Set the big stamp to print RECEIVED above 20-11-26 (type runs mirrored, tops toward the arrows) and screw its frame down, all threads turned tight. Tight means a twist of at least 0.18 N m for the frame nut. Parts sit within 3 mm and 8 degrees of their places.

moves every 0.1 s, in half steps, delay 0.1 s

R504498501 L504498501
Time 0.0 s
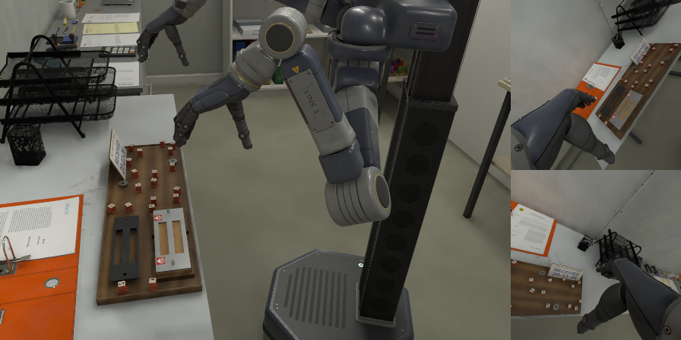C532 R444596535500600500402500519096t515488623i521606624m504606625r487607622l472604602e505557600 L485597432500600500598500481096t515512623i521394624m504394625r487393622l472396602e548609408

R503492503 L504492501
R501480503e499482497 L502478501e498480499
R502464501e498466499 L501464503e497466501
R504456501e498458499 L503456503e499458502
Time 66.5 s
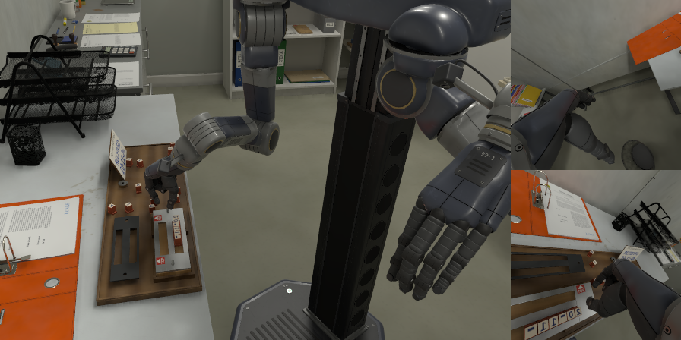C532 R450659468500600500416500555011t515529625i516565625m506543574r490540566l478539560e507639516 L554586347500600500580500560096t515512623i521394624m504394625r487393622l472396602e614598378

R459500595500578500500e516498438
R460500593500578500500e513494417
R462502593500578500500
R457500594502578500500e481476380
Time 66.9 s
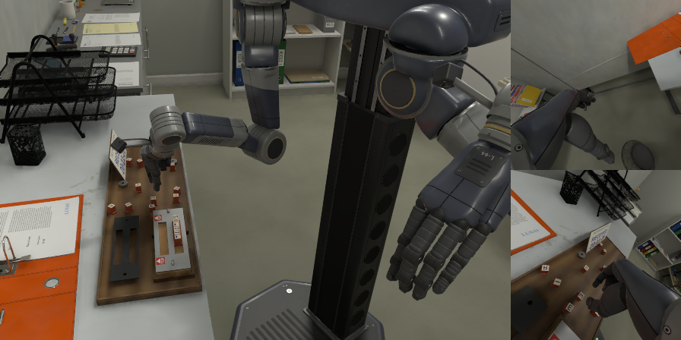C532 R441659488501600499461501592011t515529625i516566625m506544574r490540566l478539560e510639503 L554586348500600500580500560096t515512623i521394624m504394625r487393622l472396602e614598378

R457500594502578500500e459456355
R460500593502578500500e424434355
R459500595502576500500e388418381
R458502592502574500500e367424433
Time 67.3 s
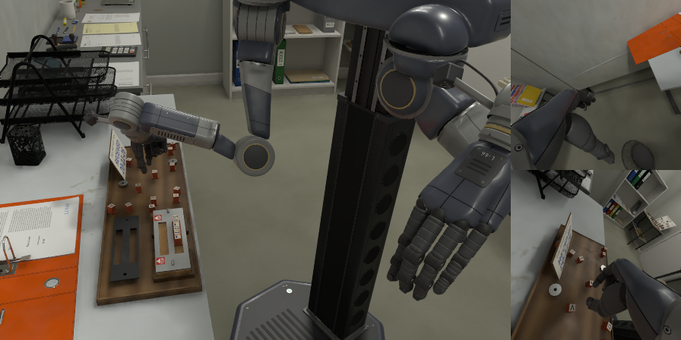C532 R432659509501600499521501598011t515529625i516566625m506544574r490540566l478539560e500630474 L554586347500600500580500560096t515512623i521394624m504394625r487393622l472396602e614598378

R459510587501570502500e367444489
R464518577503562503500
R479526550501538502500
R493530521501514502500
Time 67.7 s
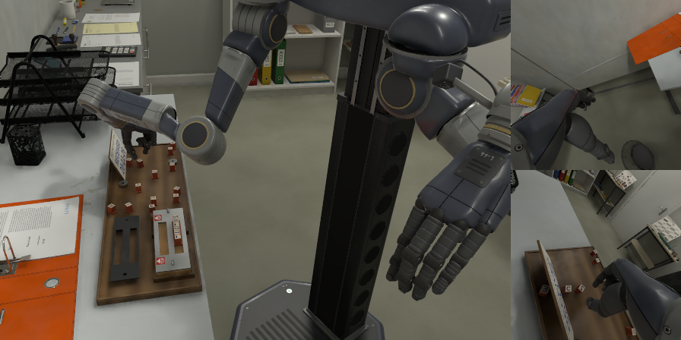C532 R423661527501600499568500574011t515529625i516566625m506544574r490540566l478539560e472617468 L553586348500600500580500560096t515512623i521394624m504394625r487393622l472396602e614598378

R499520504502504500500
hold
hold
hold
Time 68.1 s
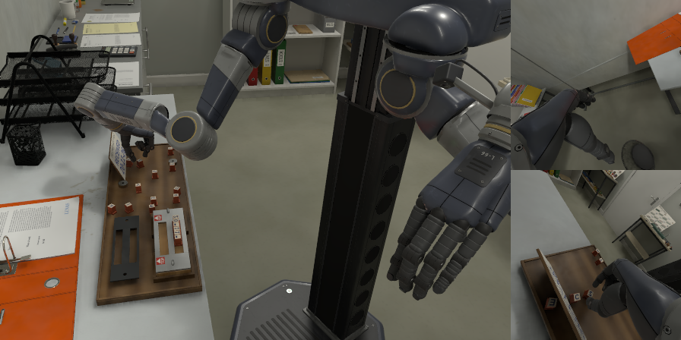C532 R422665529501600500573499569011t515529625i516566625m506544574r490540566l478539560e469616471 L554586347500600500580500560096t515512623i521394624m504394625r487393622l472396602e614598378

R501516502
R501528502500498502500t500505500i500497500
R501520502t500506500i500496500
Ri500496500
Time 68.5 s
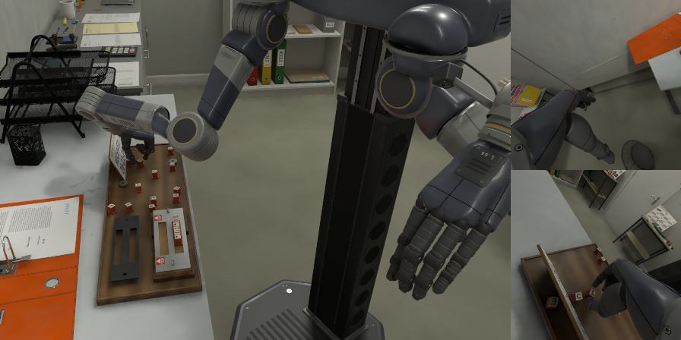C532 R422668529500600500572500569010t515529625i516565625m506544574r490540566l478539560e470617471 L554586348500600500580500560096t515512623i521394624m504394625r487393622l472396602e614598378

Rt500505500i500495500
Rt500505500i500495500
Rt500503500i500495500
Rt500504498i500497498m500500499
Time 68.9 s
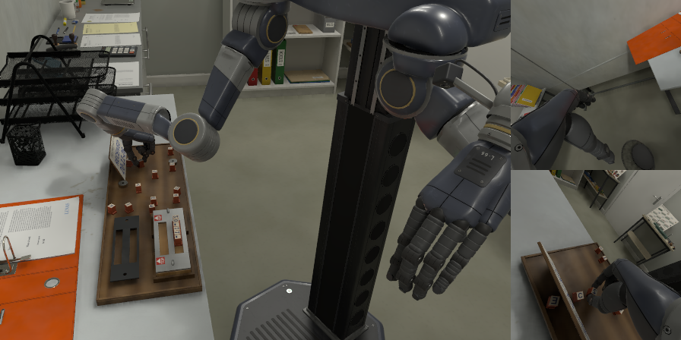C532 R422669529500600500572500569002t515535625i516561626m506544574r490540566l478539560e471618471 L554586348500600500580500560096t515512623i521394624m504394625r487393622l472396602e614598378

Rt501507497i501495498m500500497r500501498l501500498
R500498502r500500497
R500484502t501508498i501493498m500500497l501500497
R502466500m500500497r500500497
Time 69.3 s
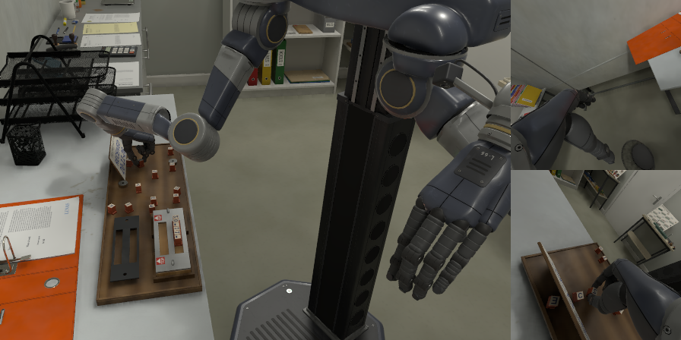C532 R422669529500600500572500569001t515536624i516561625m507544572r490540564l479539558e471618471 L554586348500600500580500560096t515512623i521394624m504394625r487393622l472396602e614598378

R503442495498494500500t500507499m500500497r500500497l500500498
R508430485498486500500m500500497l500500498e506476467
R524452455498462501500e557488446
R537482421497436503500m500500498r500501499l500501498e617520454
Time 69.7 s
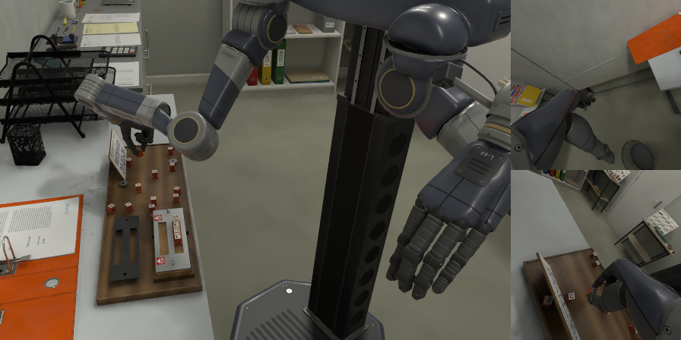C532 R423658528500600499568501573001t515536625i516560625m507544569r490540561l479539556e471615467 L553586348500600500580500560096t515512623i521394624m504394625r487393622l472396602e614598378

R544494408498424501500e646538480
R545498406496424501500e643538506
R542500408494424500500m500500499r500501499e634532524
R542502408494422499500e622528540
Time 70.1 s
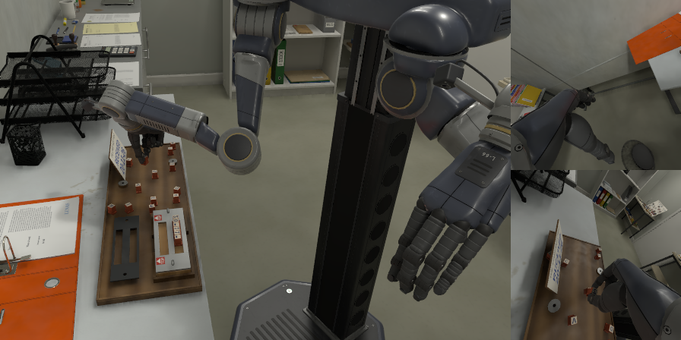C532 R431655508498600496522504598001t515536625i516560625m507544567r490541560l478540554e500621462 L554586347500600500580500560096t515512623i521394624m504394625r487393622l472396602e614598378

R543502406494422499500e607522550
R541500405495422497500
R541500405495422497500
R543500406495424497500
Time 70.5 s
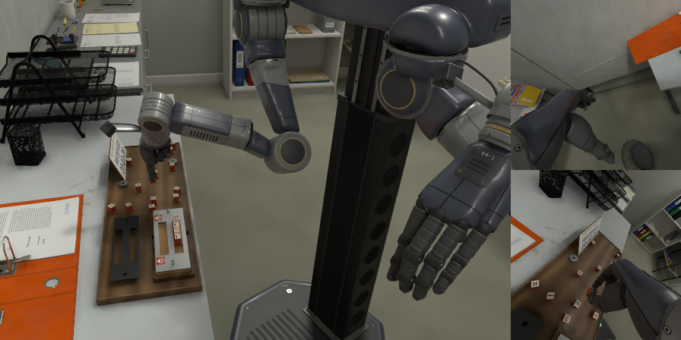C532 R441655487502600493463507593001t515536625i516560625m507544566r490541559l478540554e524626473 L554586347500600500580500560096t515512623i521394624m504394625r487393622l472396602e614598378

R543500406495424495500
R541500405495424495500
R541500403495422495500
R541500403497422495500e499512537
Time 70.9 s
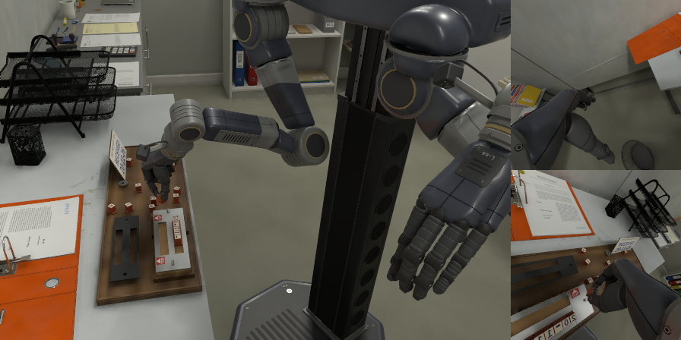C532 R450655466510599494418512556001t515536625i516560625m507544566r490541559l478540554e534629485 L554586347500600500580500560096t515512623i521394624m504394625r487393622l472396602e614598378

R541500405497424495500e489514528
R540502407498426493500
R534510422499436496500
R527520443499452498500
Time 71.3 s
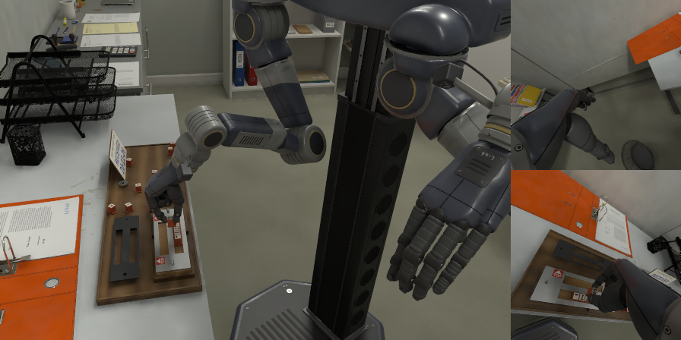C532 R460655444516599500401516501001t515536625i516560625m507544566r490541559l478540554e533631491 L554586348500600500580500560096t515512623i521394624m504394625r487393622l472396602e614598378

R513528474499474498500
R502530499
R499520506
R499506506
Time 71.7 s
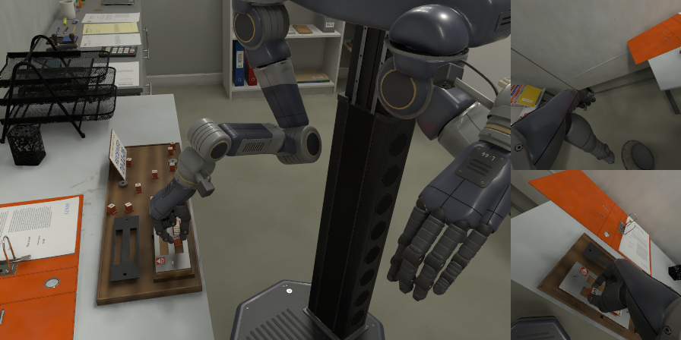C532 R463661437517598504404517478001t515536625i516560625m507544566r490541559l478540554e531633494 L554586347500600500580500560096t515512623i521394624m504394625r487393622l472396602e614598378

hold
hold
R501500502498502500500
R503502503498504500500
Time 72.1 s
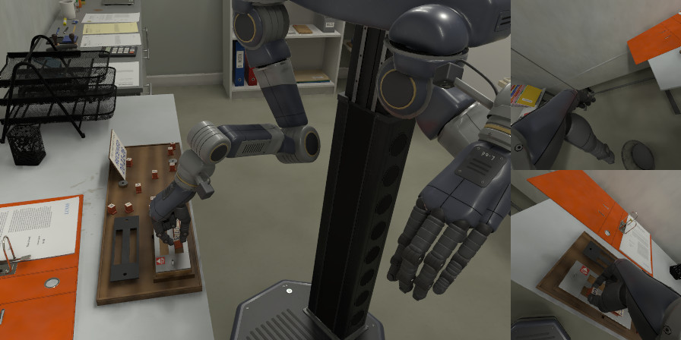C532 R463662437517598504404517479001t515536625i516560625m507544566r490541559l478540554e530633495 L554586347500600500580500560096t515512623i521394624m504394625r487393622l472396602e614598378

R501502502500504500500
R500504502
hold
R498502501
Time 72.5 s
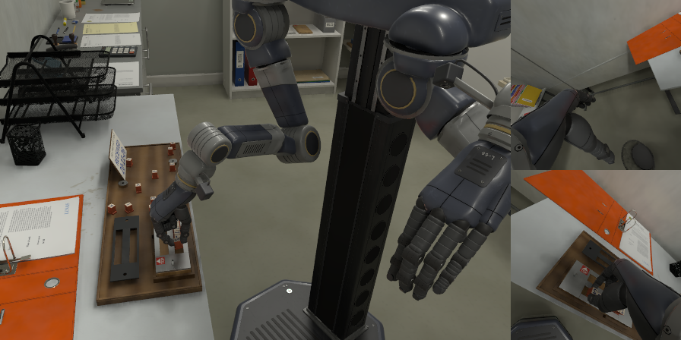C532 R463663437517598503403517481001t515536625i516560625m507544566r490541559l478540554e531633495 L554586347500600500580500560096t515512623i521394624m504394625r487393622l472396602e614598378

R498502501500500502500
R500502502499500506500
R500500502495500511500t502508498i501493499e443528562
R504502509496500515500e385540601
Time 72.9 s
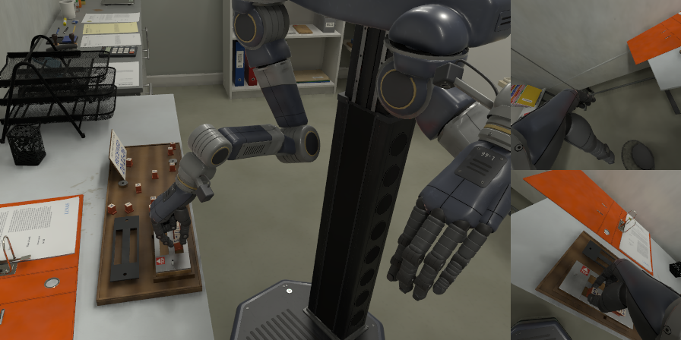C532 R463663437515599503403516481001t515536625i516560625m507544566r490541559l478540554e530634496 L554586347500600500580500560096t515512623i521394624m504394625r487393622l472396602e614598378

R506506516497500518500e383526596
R505506514496500515500
R504502507
R503502505500500502500
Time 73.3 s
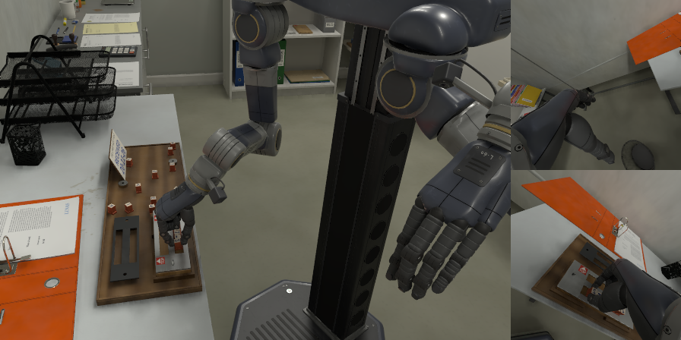C532 R463664438503600500402503480001t515536625i516560626m507544566r490541559l478540554e508639515 L553586348500600500580500560096t515512623i521394624m504394625r487393622l472396602e614598378

hold
hold
Rt500506498i500495498
Rt500502499i500498499
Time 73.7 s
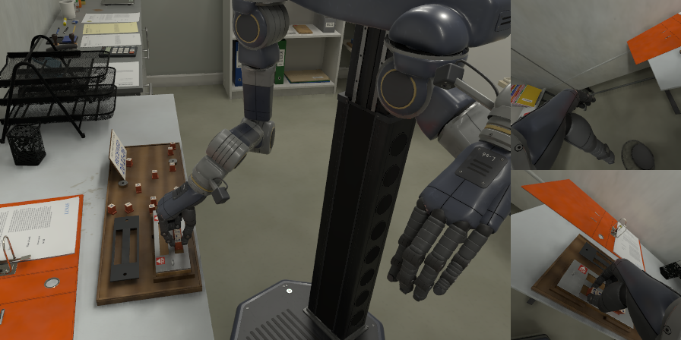C532 R463664439502600500402502480001t516536625i516560626m507544566r490541559l478540554e505639517 L554586347500600500580500560096t515512623i521394624m504394625r487393622l472396602e614598378

Rt500499500i500501500
Rt500498500i500502500
Rt500497500i500504500
Rt500496500i499505500
